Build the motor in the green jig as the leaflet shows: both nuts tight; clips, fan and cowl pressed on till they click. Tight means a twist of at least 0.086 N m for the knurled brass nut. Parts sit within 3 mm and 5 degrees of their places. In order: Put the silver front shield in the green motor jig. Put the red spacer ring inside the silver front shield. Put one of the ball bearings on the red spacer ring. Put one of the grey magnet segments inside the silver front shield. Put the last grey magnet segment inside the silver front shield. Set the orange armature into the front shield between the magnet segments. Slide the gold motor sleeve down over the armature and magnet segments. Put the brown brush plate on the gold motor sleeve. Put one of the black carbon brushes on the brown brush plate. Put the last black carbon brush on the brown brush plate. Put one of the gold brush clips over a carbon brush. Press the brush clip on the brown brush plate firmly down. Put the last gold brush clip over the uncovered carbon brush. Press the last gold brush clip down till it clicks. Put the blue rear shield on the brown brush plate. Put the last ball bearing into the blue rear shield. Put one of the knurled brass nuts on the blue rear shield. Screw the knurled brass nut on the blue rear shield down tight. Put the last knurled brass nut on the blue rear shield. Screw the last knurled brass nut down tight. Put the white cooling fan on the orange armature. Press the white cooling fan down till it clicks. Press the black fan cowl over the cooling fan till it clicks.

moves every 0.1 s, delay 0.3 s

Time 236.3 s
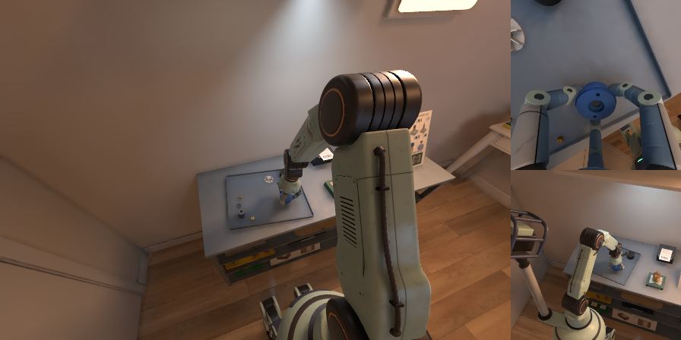C548 R535669360500600500554500416044t500470645i526514645m474514645e540534312

R501491500500502500500
R502481500500504500500i472487486m528487486
R505467501500507500500
R509457502500509500500
R516454504500510500500
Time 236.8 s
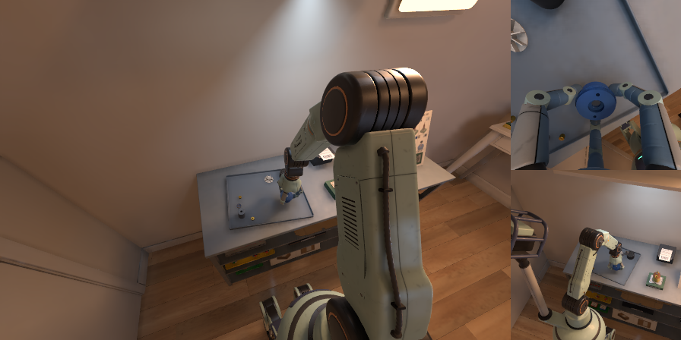C548 R535666360500600500552500415044t500470645i526514645m474514645e541533311

R524457506500510500500
R533463509499511500500
R540470511499511500500
R545478512500510499500
R548485512500510499500
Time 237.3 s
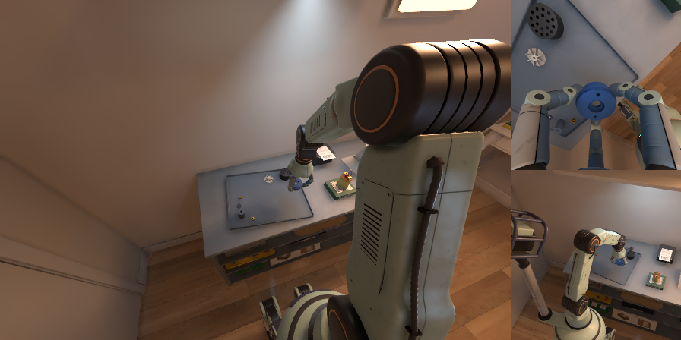C548 R544644363499600501537501407044t500470645i526515645m474515645e545523299

R549492513500511499500
R550496513500511499500
R550499513500510500500
R551500513500510500500
R550500513500510499500
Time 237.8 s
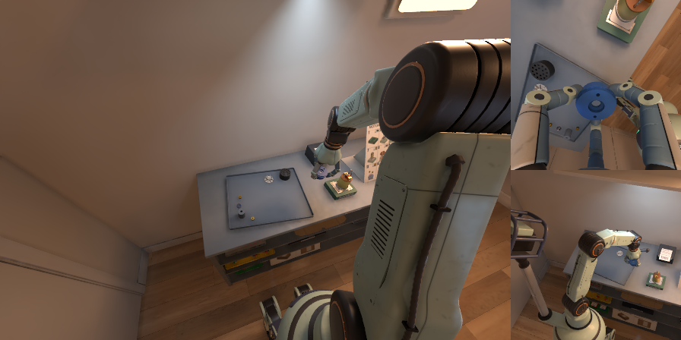C548 R569635370500600500517500401044t500470645i526515645m474515645e553522298

R550500513500511499500
R548503513500510499500
R545506512500509499500
R528512507500506499500i471487485
R511516502
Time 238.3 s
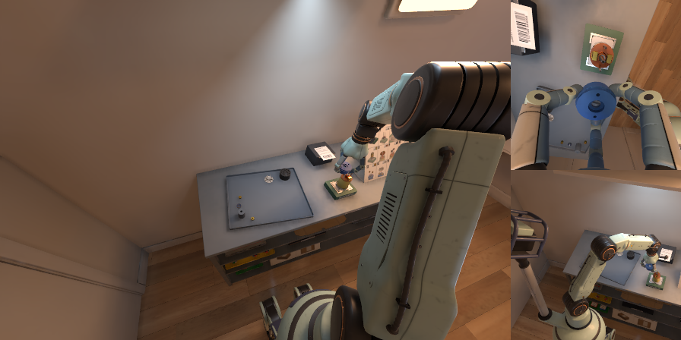C548 R596635377499600500497500400044t500470645i526515645m474515645e565529306

R501512500
hold
hold
hold
R500501501498501501500
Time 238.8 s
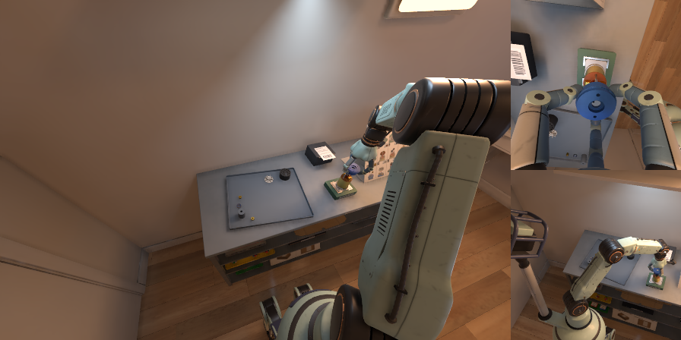C548 R606641380500600500490500400044t500470645i526515645m474515645e572536312

R500502502496501502500
R500506502497500501500
R500509501
R500511500
R500512500
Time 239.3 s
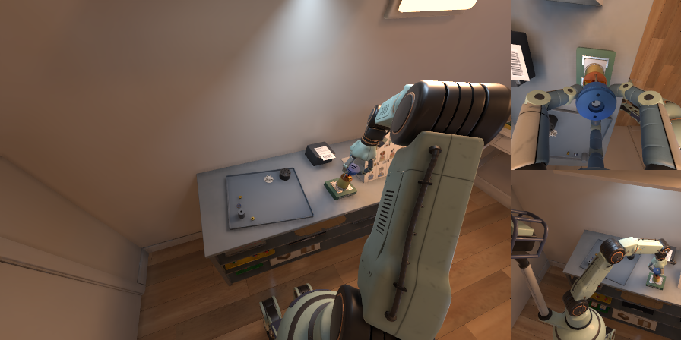C548 R606641380499600496490496401044t500470645i526515645m474515645e573537313

R500510500
R500508500
R500507500
R500506500
R500503500
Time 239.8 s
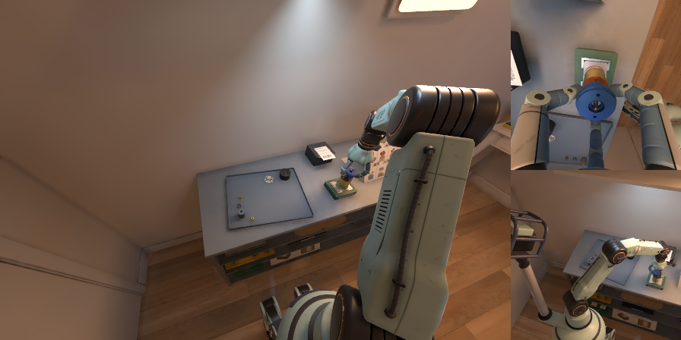C548 R606647380499600496490496401043t500470645i526515645m474515645e573540315

hold
hold
R500500500499500500500m529487486
R499500501
R499501501
hold
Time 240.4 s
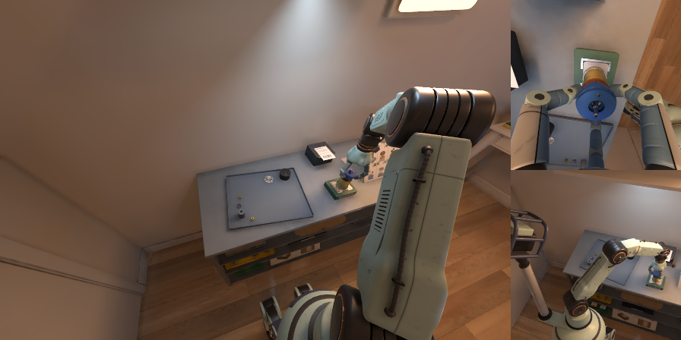C548 R606649380499600496490496401044t500470645i526515645m474515645e574541316

R500501500500496500500
R500501500500493500500
R500501500500498500500
R501500500500506500500
R500500500500510500500
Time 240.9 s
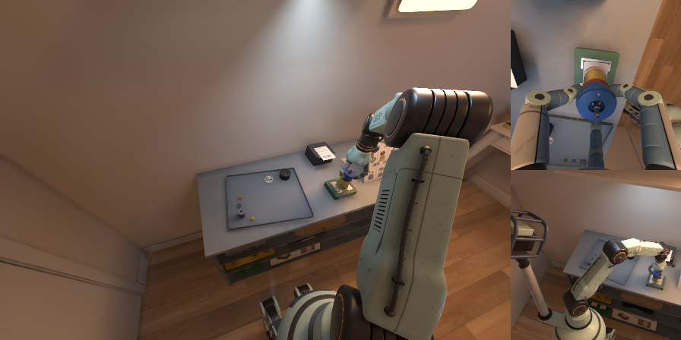C548 R606650380499600495492495400044t500471645i526515645m474515645e574542317

R499500500500509500500
R499500500500502500500t500517493i472487486
R499500500500494500500
R500500500500490500500
R501500500500491500500
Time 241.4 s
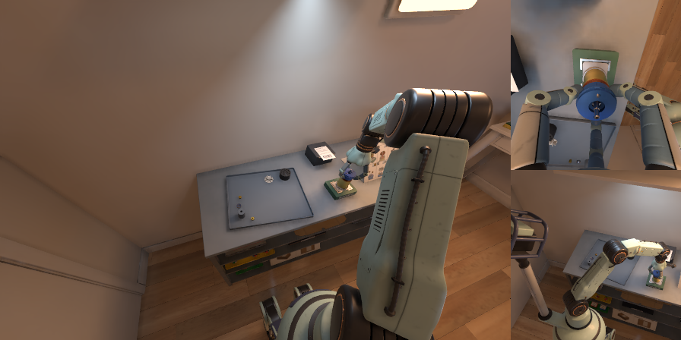C548 R606650380499600495484495401044t500471645i526515645m474516645e574542317

R501500500500498500500
R501500500500506500500
R500500500500510500500
R500500500500509500500
R499501500500502500500
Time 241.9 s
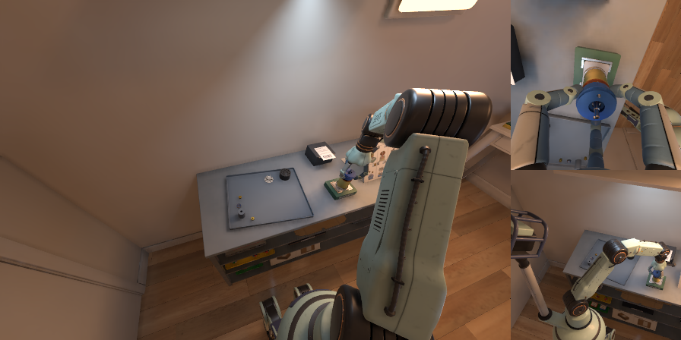C548 R606650380499600495495495400044t500471645i525516645m474515645e574542317

R500501500500495500500
R500500500500495500500
hold
hold
hold
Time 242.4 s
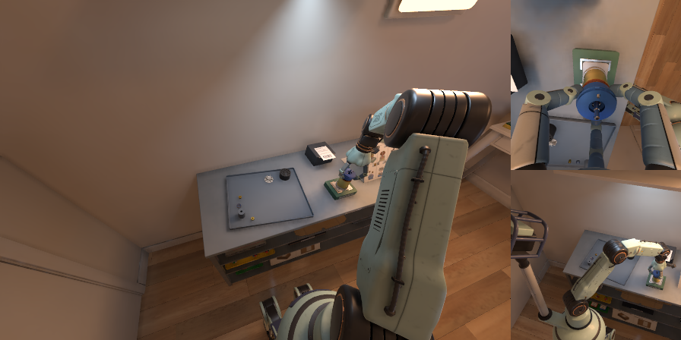C548 R606650380499600495487495401044t500471645i526515645m474516645e574542317

R500502500
R500503500
R500503500
R500503500
hold
hold
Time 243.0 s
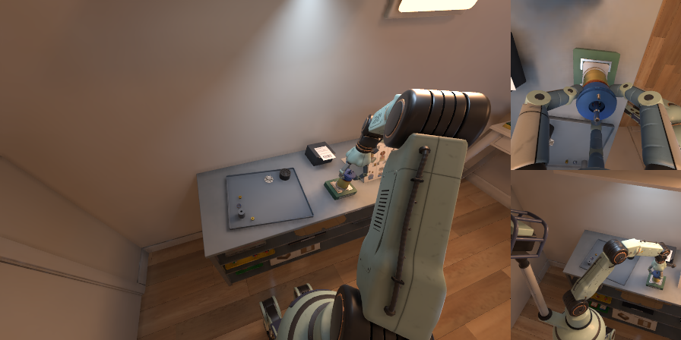C548 R606651380499600495489495401044t500471645i526515645m474516645e574542317

hold
Rt500509497i485494494m516493494
Rt500501500i499500500m501500500
Rt500498500i502501500m498501500
Rt500496500i503502500m497502500
Rt500492500i506504500m493504500
Rt500491501i508504500m492504500
Ri506503501m494503501
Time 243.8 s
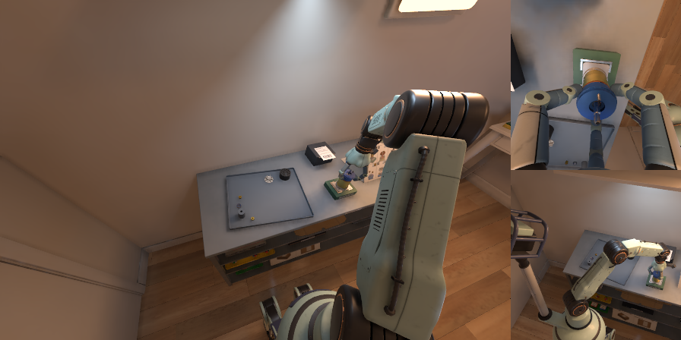C548 R606652381499600495489495401048t500469645i528517646m472517646e574542317

Rt500497501i503501501m497501501
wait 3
R500499500500499500500
R500495500
R500488500
R500480500
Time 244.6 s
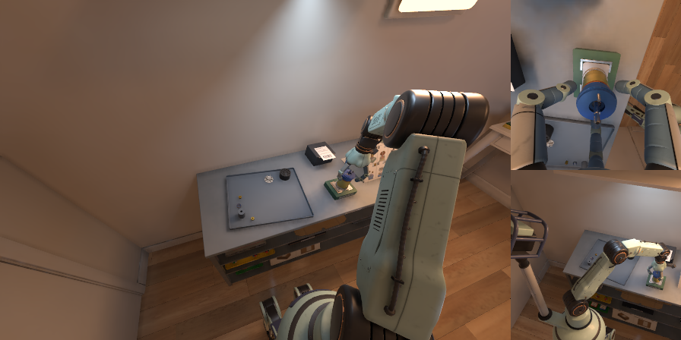C548 R606652380499600495489495401066t500459646i535521646m464521647e574542317

R500471500
R500470499
R500476499
R500486500
R500494501
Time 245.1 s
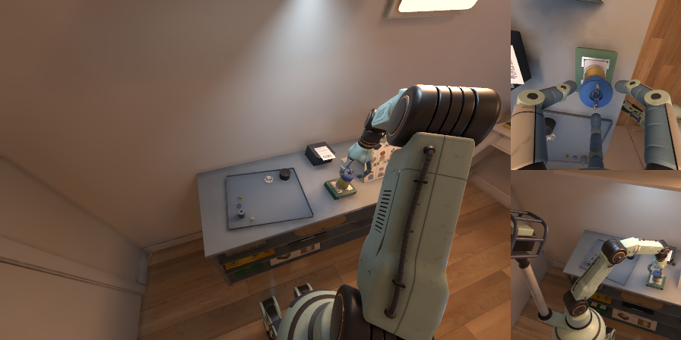C548 R606643381499600495490495401066t500459646i535521647m464521647e573539314

hold
hold
Rt500498501i502501501m498501501
Rt500488504i510506503m490506503
Rt500473504i523513503m478513503
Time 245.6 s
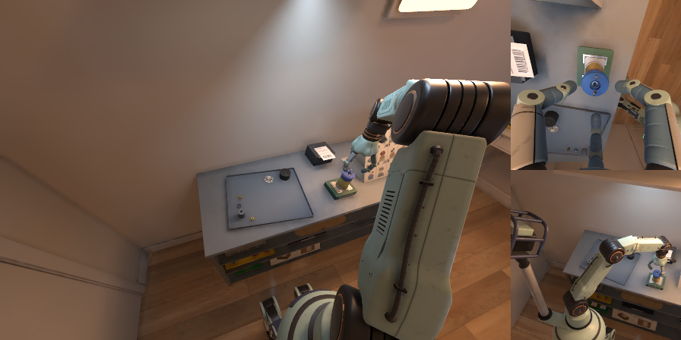C548 R606636380499600495490495401066t500459646i535521647m464521647e572536312

Rt500469501i529517500m471517500
Rt500474497i525514497m475514497
Rt500484496
Rt500490497i507504498
hold
Rt500498499
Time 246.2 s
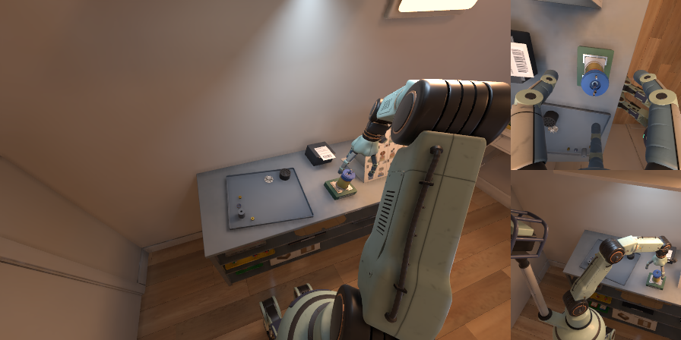C548 R606636380499600495490495401132t500426649i564537649m436537649e572537312

Rt500501500
R495500499500498500500t500514501i489494500m510495500
R485500497500493500500
R472500495500486500500t500511500i491495499m508495499
R459499492500479500500t500506499i492495499m508495499
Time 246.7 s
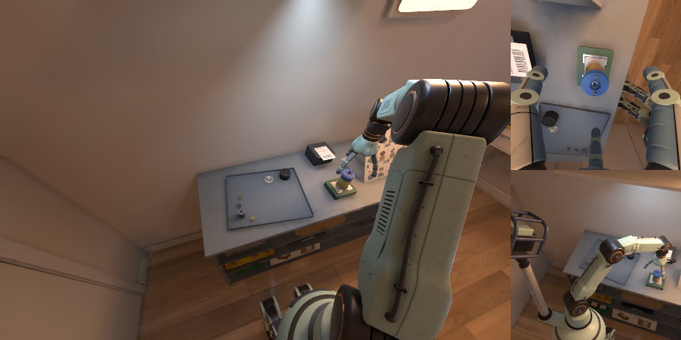C548 R606636380499600495490495401142t500417646i571541647m430541647e572537312

R451499491501474500500t500505499i491494499m508495499
R449500490501472500500t500505500i490494500m509494500
R447500490500472500500t500506500i489494500m510494500
R447500490500473500500t500507500i489494500m511494500
R448500490500473501500t500508500i489494500m510494500
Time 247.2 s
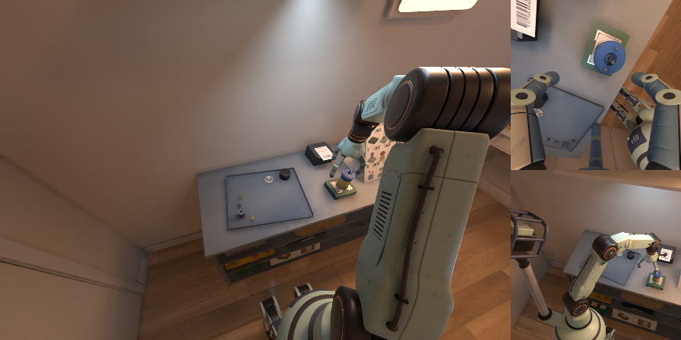C548 R589636377500600496520496402113t500434647i555532646m445532647e563531308

R447500490500472501500t500508500i489494496m510494497
R447500490500472501500t500508500i490494492m510494493
R447500490500472501500t500509500i488493487m510494490
R447500489500472501500t500509500i490494490m511494489
R448500490500473501500t500512494i490494494m510494493
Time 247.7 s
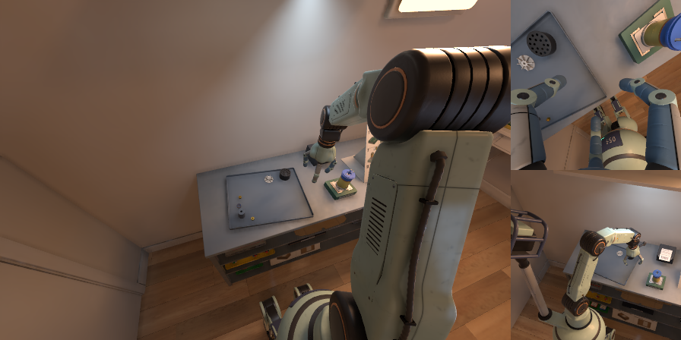C548 R560636371503600497566496425082t500445647i539523646m459523646e551524301

R448500490500473501500t500512490i493496498m510495496
R448501490500473501500t500512487
R448502490500472502500t500511491m504498499
R448505490500472502500t500509496
R449508491500473501500t500507499
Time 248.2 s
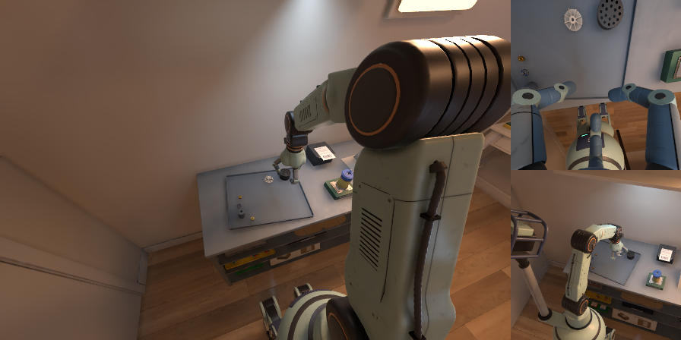C548 R532636365503600499595497469046t500462641i523513633m476514633e541522296

R449512491499473501500t500502501
R451517491499473501500t500497501i494496497m506496497
R454523491500473501500t500502499i499500500m500499500
R459530493500473502500t500503499m499500501
R464538493499472502500
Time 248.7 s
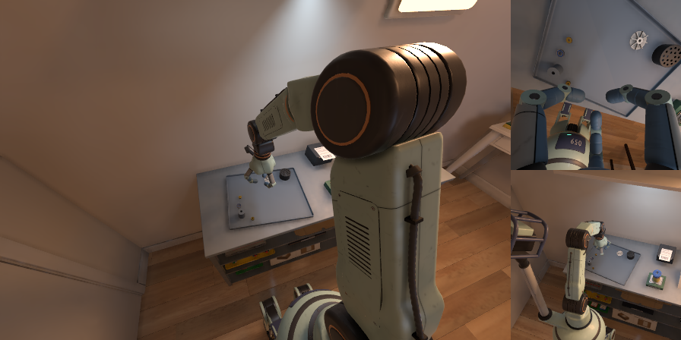C548 R503640359502600500598498521033t500474633i521512633m479512633e531524296

R473544495499472501500
R481548497500473501500
R490543498500478501500
R496532499500486501500
R500520500501493501500
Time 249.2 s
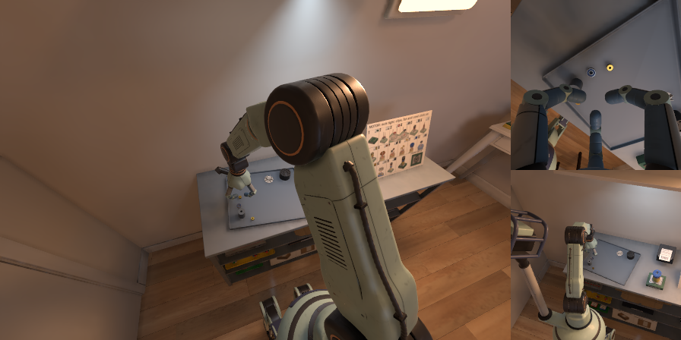C548 R483658355501600500574499567030t500476633i520512632m480511633e518534304

R501509500501497501500
R500502500
hold
hold
R501507499
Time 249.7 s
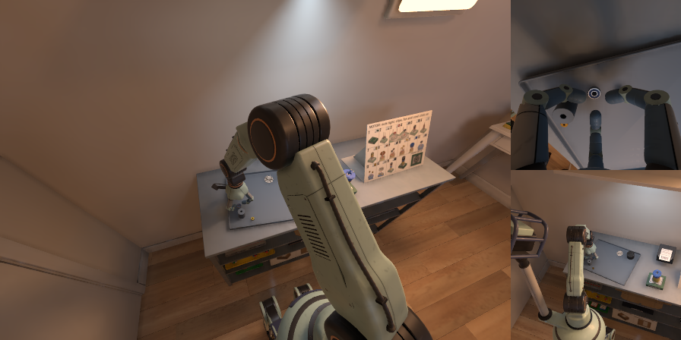C548 R480673354500600500555500583031t500476633i520512632m480511633e513542310

R501515498
R501516498
R500511499
R500506500
hold
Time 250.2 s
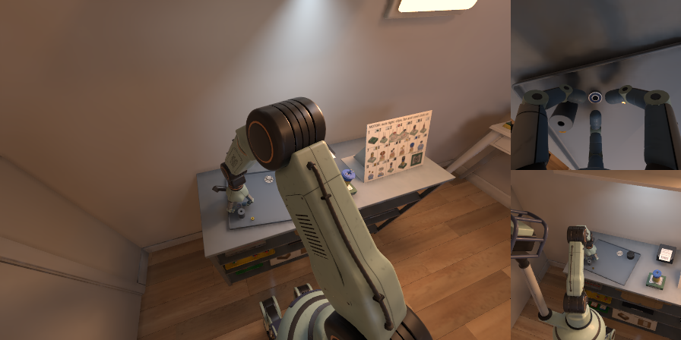C548 R480677354500600500555500583031t500476633i520512632m480511633e512544311

R500500500
hold
Rt500505500i496497500m505498500
hold
Ri496497500m505497500
Rt500504500i496497500m504497500
